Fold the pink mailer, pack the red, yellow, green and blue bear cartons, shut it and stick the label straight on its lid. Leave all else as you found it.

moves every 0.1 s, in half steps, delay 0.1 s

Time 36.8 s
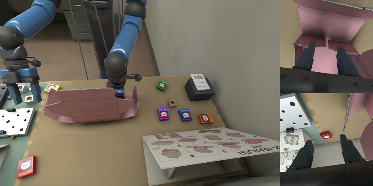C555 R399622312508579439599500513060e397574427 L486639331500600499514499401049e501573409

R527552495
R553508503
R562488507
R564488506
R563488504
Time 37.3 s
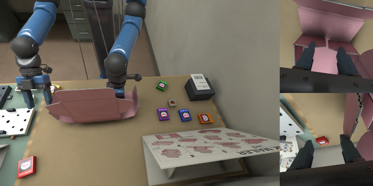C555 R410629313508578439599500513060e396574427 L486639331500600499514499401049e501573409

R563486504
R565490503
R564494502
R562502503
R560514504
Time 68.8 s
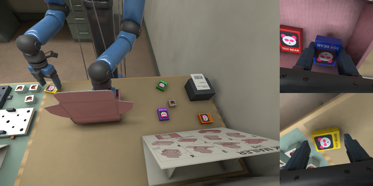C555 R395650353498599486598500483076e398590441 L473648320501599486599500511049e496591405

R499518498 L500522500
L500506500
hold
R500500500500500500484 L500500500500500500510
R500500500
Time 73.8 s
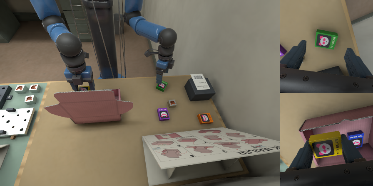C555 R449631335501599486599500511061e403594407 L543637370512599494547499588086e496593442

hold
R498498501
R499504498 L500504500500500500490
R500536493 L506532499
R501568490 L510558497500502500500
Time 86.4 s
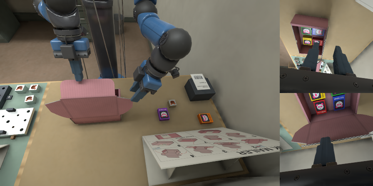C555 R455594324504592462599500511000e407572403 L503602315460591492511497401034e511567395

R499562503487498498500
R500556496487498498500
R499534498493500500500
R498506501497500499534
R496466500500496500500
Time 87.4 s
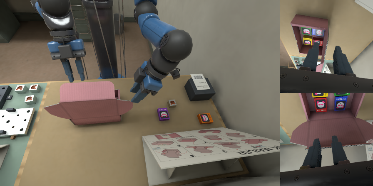C555 R451594324515589456594501533033e400573411 L503602314460591492512497401034e511567395

R446478476499440503500
R445484474499440503500
R446492472500440504500
R447498469500440504500
R452508466500442504500
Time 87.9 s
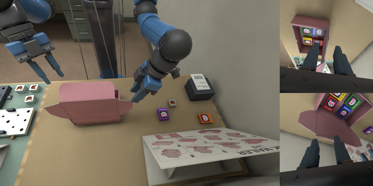C555 R436589318534589470561503579034e400573404 L503602314460591492512497401034e511567395

R455518464500442504500
R460526464500440504500
R467534464500442504500
R480548470500448504500
R492554479499458503500
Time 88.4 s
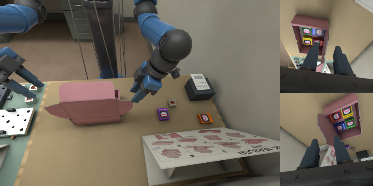C555 R424595308542591493509503600034e398569387 L503602314460591492512497401034e511567395

R498534492499476503500
R500510500
hold
hold
hold
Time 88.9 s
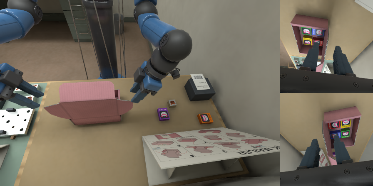C555 R423602305541591502488503599034e398567382 L503602314460591492512497401034e511567395

hold
R511528496499504498500 L487528498500494500500
R524554493499506498500 L477554497497488499500
R524550497 L477552497
R517536501 L485536498
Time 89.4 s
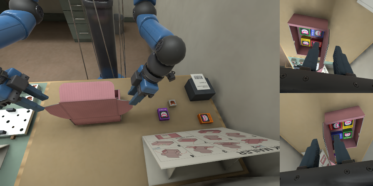C555 R426608304541591501491503600034e398567383 L500608314460591490516496401034e510568398

R508520502 L492518498
hold
hold
R500498500500500500466 L500498500500498500466
hold
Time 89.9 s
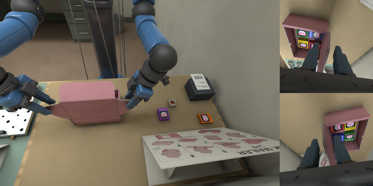C555 R428613304541591500491504600034e399568383 L498613313461591489517496402034e509568398

hold
R500500500
hold
hold
hold
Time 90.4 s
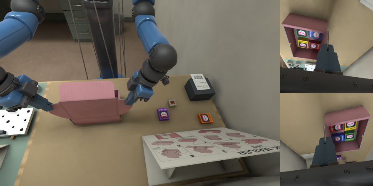C555 R428613304541591500491504600002e399568383 L498613313461591489518496402002e509568399

hold
R499500510497520499500 L497500511498480501500
R500500519495540499500 L495502519497460502500
R501502525493548497500 L494502525494454501500
R503502524495548496500 L491502524495454503500
R504502523496546498500 L490502522495452503500
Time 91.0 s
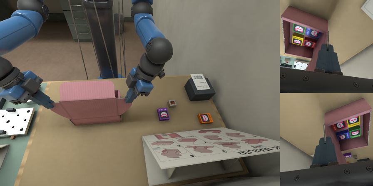C555 R428614307541590488515507599002e399571394 L497613316464590477540493409002e507571408

R505502520495548496500 L488504519495452503500
R507504519495548496500 L486504515495454503500
R510504520494546494500 L487504517493454504500
R511506522491544493500 L486506520491454505500
R510506524490544492500 L485506521490456506500
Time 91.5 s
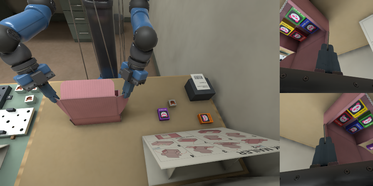C555 R430614313535587466557509581002e398573412 L494614322476587458577491436002e504573426

R512508523490544492500 L482508520488456507500
R511508519489546490500 L481508516488456507500
R513508518491544489500 L480508514486456508500
R515508517490544487500 L482508513487456510500
R515510514490544487500 L481510511487458510500
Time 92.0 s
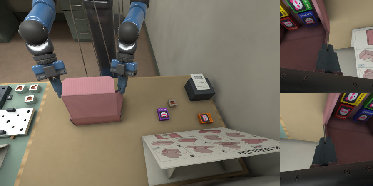C555 R433616319523580445587509549002e393572427 L490616327493580441597491476002e506573440

R515510514491542485500 L482510509487458513500
R515510514488540484500 L482510509485460514500
R511514514485536486500 L484514512481464511500
R504524519472522489500 L491522517470478504500
R497530523460508491500 L497530523460494499500
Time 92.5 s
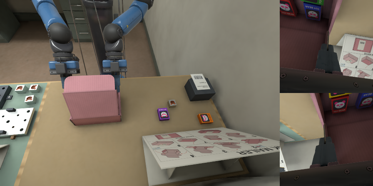C555 R437619323508570429599500511002e387571430 L485619330511570430599500516002e511572444

R494532525459502494500 L498532524460500496500
R495530519465500495500 L499530522465498495500
R497532514467502496500 L500532516466498497500
R496532509465502495500 L499532510465500495500
R497532507465502495500 L500532507465500495500
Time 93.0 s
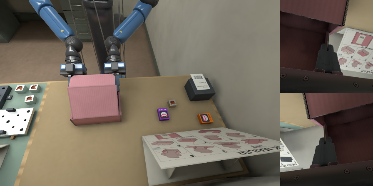C555 R437627329510540409600497509002e379570432 L484627335515540409598503517002e518570447

R499522505476500495500 L499522505476500498500
L499508503491500501500
hold
hold
R502498499500502500518
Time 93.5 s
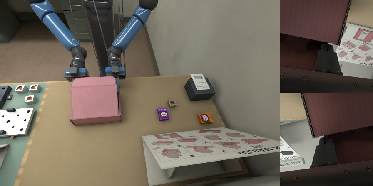C555 R436632330511522403599496510002e381571429 L483632336515523404599504516002e516571443

hold
R501500497
hold
hold
hold
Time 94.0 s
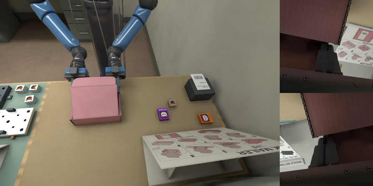C555 R436632330510523403599496510013e381571428 L483632336515523404599504517002e516571443

R499498503
R498496513
R495494524504498502500
R490492538513494506500
R480490545522492510500
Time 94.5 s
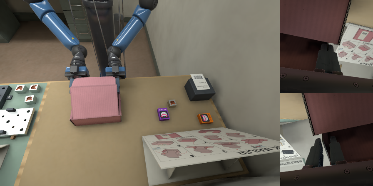C555 R436631333511524403599497510020e379570429 L483632336515523404599504516002e516571443

R463486524529496510500
R453482503533498508500
R467470499524490516500
R486462504512478528500
R496460505506470534526
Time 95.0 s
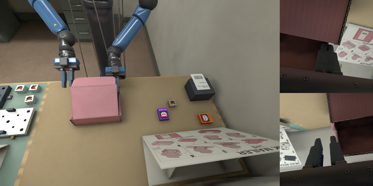C555 R427626338513548413599504516020e372565444 L483632336515523404599504517002e516571443

R499460505505468536500
R501460506505470536500
R510460506506468538500
R522460506508462544500
R537466504507458547500
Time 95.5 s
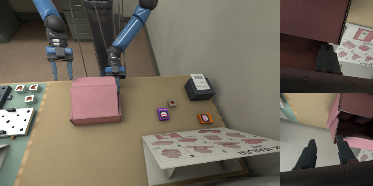C555 R428615340519558421583533544046e373562451 L483632336515523404599504516002e516571443

R548478499508458549500
R554486496508458549500
R555490498507458547500
R555492498507460547500
R556492497508460549500
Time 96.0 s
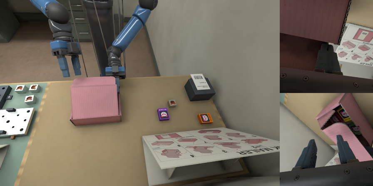C555 R440608340518573434538557573046e376568438 L483632336515523404599504517002e516571443

R558496496508462544500
R560510495506468538500
R554526493504478526500 L500500500500500500518
R540538493502490511500
R522536494 L499498505
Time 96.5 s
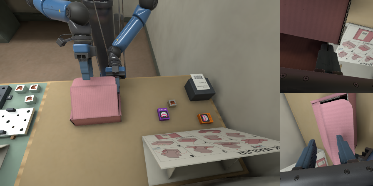C555 R456610338508581442490558581046e389573421 L483632336515523404599503516002e516571443

R508518498 L498496513
L498492527504502500500
R500500500 L496488544515506498500
R500500500500500500500 L510486548527506498500
L538482529536502502500
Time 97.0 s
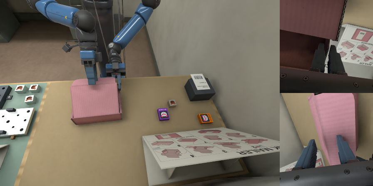C555 R459615338508582443489558581046e391573420 L483631342514528405599501515020e521570446

L546480507540500504480
L531482489538500505500
L514488477538500505500
L510492473541500506500
L513492471549500508500
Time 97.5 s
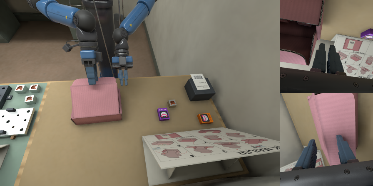C555 R459615338508582443489558581046e391573419 L492626344512560421599499515003e519567458

L516492465556502508500
L513496443548516511500
L509504418534532515500
L504508402525538515500
L498508399521538515500
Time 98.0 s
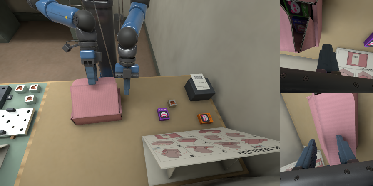C555 R459615338508582443489558581046e391573420 L495625329498588453600504503000e505573436

L479510406521540515500
L457514412521540515500
L441520428521538515500
L432526445521536515500
L426534462515526510500
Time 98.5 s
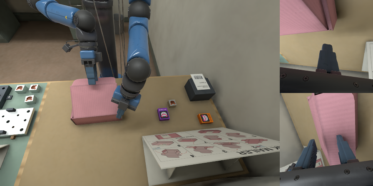C555 R459615338508582443489557581046e391573420 L487629304471593478593522469000e504568397

L420546483507510503500
R501508497 L422550507
R501520495 L437542523
R501528490 L460528526
R503528486 L483514515
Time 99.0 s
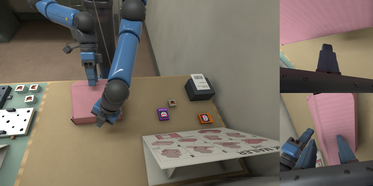C555 R459617337508582443489557581046e392573419 L467640301465593489587528460000e498561383

R503528482
R504528479
R503530482
R502528487
R500530496
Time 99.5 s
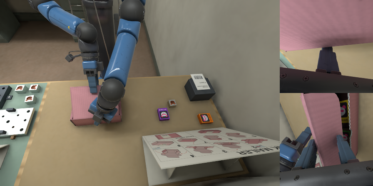C555 R460625333508582443489557581047e394573418 L465641302464593488587528461000e497562384

R500532500
R500528500
hold
hold
hold
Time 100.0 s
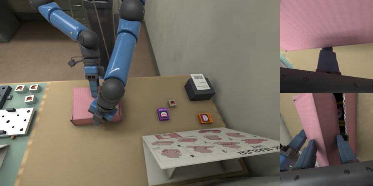C555 R460631333508582443489558581047e394573417 L465642302465593488587528461000e497562384

R499506510514500501504 L507492491
R496510521527500502500 L516478484501500502528
R497510518531500505500 L544458488
R498512513531500505500 L570446505
R499514510531500505500 L581446519
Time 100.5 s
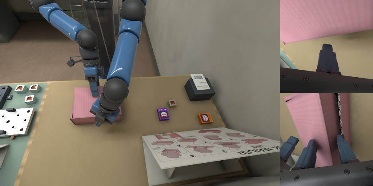C555 R459633336506590456488544589051e397573415 L469637300464592488587529461000e499562384

R501514509531500505500 L580448529
R500516507531500505500 L574458547500488504500
R500518504531500505500 L567472562499474510500
R499518503531500505500 L558482575497466514500
R500518500528500504500 L552488583498464515500
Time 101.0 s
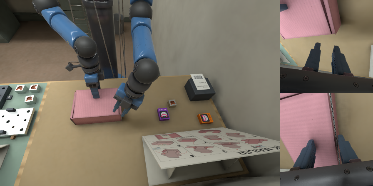C555 R459637338502599484486516598051e404573407 L491624310462591484590532469028e506569400

R500512500517500501500 L553494585498462515500
R497500499 L559498579496460516500
R482474490498500501500 L566500572497460518500
R464446475496500500500 L574500565499460517500
R451448457495500499500 L580502560498460515500
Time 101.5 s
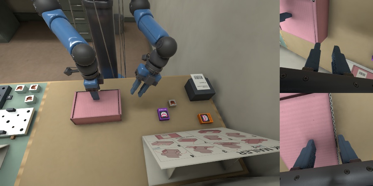C555 R457636337500600497486503599051e408572402 L507622332457584466589546501028e505573427

R441466444496500500500 L582504556498460515500
R436474440496502500500 L583504553498460515500
R435476438495500499500 L586504554496460516500
R435478438493500500500 L586504554496460516500
R441480444 L584504555498460515500
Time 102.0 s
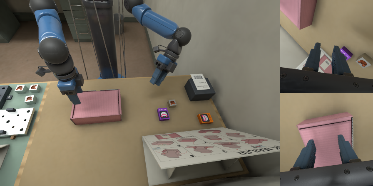C555 R441626323502600492486508599051e405572399 L530623348461575447574560531028e497573436

R464488468 L584504555498460515500
R489496490498500501500 L585504557499460517500
L587504555499460517500
L587506555498460515500
L587504555498460515500
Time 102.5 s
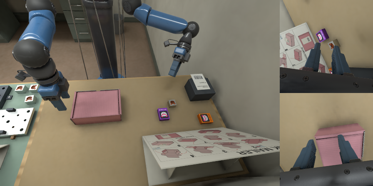C555 R433623315502599490487510599051e404571396 L553623363472568432547571553028e496573432

R500500500 L587504555499460517500
L586504554499458517500
L586504554498458515500
L586506554498460515500
L585512552498462515500
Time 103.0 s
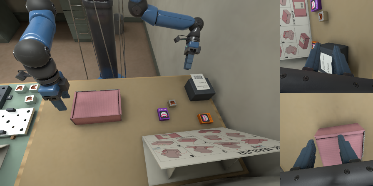C555 R433623315502599490487510599051e404571396 L577624378491563423512578562028e504573429

L571538537500472512500
L553556522500484507500
L528540509
L508514502
hold
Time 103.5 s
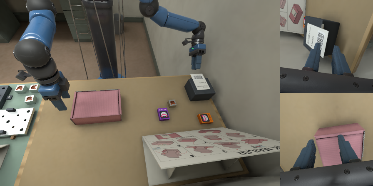C555 R433623315501599490487511599051e404571396 L594633387502561421491579561028e517572429

hold
hold
hold
hold
R501498502
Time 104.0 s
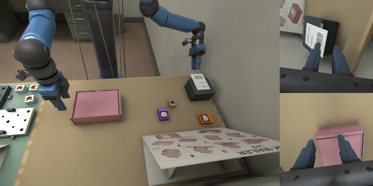C555 R433623315502599490487511599051e404571396 L594634387502562421491579561028e517572429

hold
L500498500
hold
hold
L503510493
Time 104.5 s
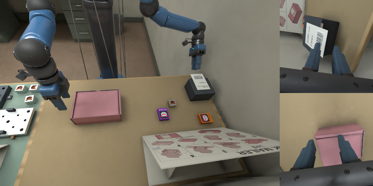C555 R433623315501599490487511599051e404571396 L594633387502562421491579561028e517572429

L505520485
L504516479
L505508474
L504502467
L504496467500500500486
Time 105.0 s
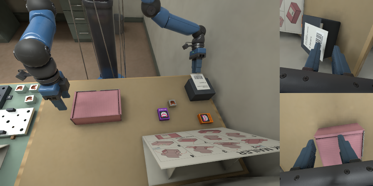C555 R433623315501599490487510599051e404571396 L595637383502561421491579561028e519572429

L502488480
L500482496
L498486501
hold
hold
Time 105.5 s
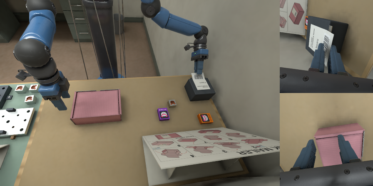C555 R433623315501599490487510599051e404571396 L595634378502562421491579561014e519572428

L500500500500500500486
hold
hold
hold
hold
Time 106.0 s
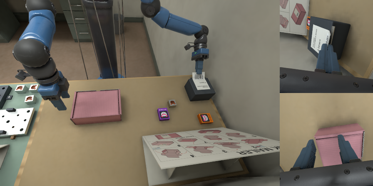C555 R433623315502599490487511599051e404571396 L595633377502561420492579560000e519572428

hold
L500484500
L501462495
L503448486
L502448480
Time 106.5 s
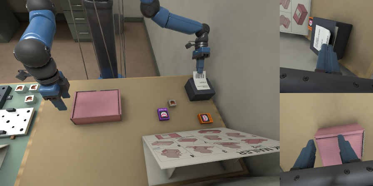C555 R433623315501599490487510599051e404571396 L596629377502561421491579561000e517572428

L501452471
L498454466
L476452468505500509500
L447450466512500516500
L425464461516500519500
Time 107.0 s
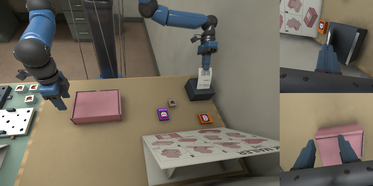C555 R433623315501599490487511599051e404571396 L594616369500563423489577563000e515573427

L409484457519500521500
L406492456520502518500
L406494456520502514500
L406496456520502509500
L405498459519502505500
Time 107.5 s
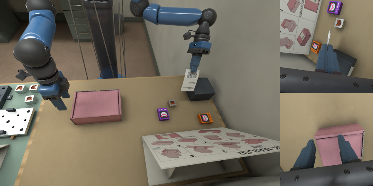C555 R433623315501599490487511599051e404571396 L570610357489576436478561576000e504573428

R500500500 L404498460516502500500
L404496460514502496500
L402496465512504493500
L402498468508504490500
L402500468504502491500
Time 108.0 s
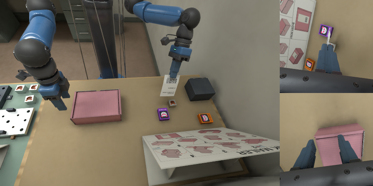C555 R433623315501599490487510599051e404571396 L543609347489586449480548585000e498573436

L401502471500504488500
L400502473495504487500
L399502474490502487500
L399502479488502488500
L397502480484504489500
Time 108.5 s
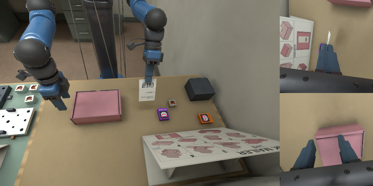C555 R433623315501599490487510599051e404571396 L515610339499586448488551585000e501571447

L396506483479504492500
L396508483476502495500
L397510484474500499500
L397512484470500501500
L396514483473502505500
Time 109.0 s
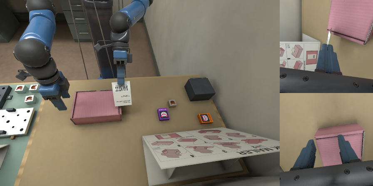C555 R433623315501599490487511599051e404571396 L486611334504574432493568573000e512571449

L397514480478502506500
L399510474487502505500
L406508472
L443504483500500500500
L481500495
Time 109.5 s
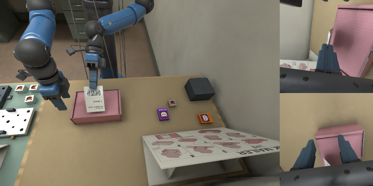C555 R433623315501599490487511599051e404571396 L459614328501561421492579561000e510573435

hold
hold
hold
hold
L500512500
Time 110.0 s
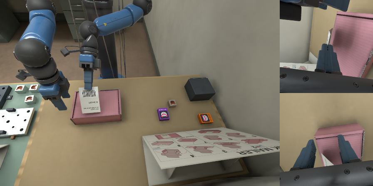C555 R433623315501599490487511599051e404571396 L456614328502561421492579561000e508573433

L500524500
L499530510
L498530520
L498534524
R508500502 L497536523
